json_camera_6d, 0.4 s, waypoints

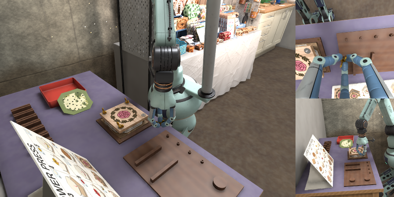R 49 91 717, -1 84 54, 10 53 -84, 9, tips 0 -15 145, 8 5 145, -12 7 145. Base. Camera 560, 1 -84 -54
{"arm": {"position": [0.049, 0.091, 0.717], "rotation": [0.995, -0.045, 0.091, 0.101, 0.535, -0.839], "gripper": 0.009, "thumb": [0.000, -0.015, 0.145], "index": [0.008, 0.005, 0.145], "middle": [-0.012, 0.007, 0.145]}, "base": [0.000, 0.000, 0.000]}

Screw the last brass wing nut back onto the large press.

{"arm": {"position": [-0.007, 0.048, 0.786], "rotation": [0.969, 0.147, -0.196, -0.245, 0.526, -0.815], "gripper": 0.000, "thumb": [0.000, -0.010, 0.142], "index": [0.002, 0.001, 0.142], "middle": [-0.005, 0.003, 0.141]}, "base": [0.000, 0.000, 0.000]}
